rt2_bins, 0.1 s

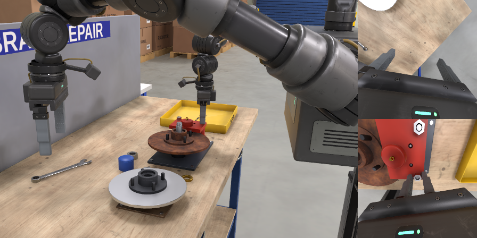R 409 -381 112, 0 0 -100, 13 -99 0, 25. L 620 312 271, 0 0 -100, -27 96 0, 110. Base. Camera 234 946 544, 19 -93 -31, -98 -21 3

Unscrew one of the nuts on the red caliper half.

0 128 128 128 128 128 88 197 128 128 128 128 128 128 0 128 128 128
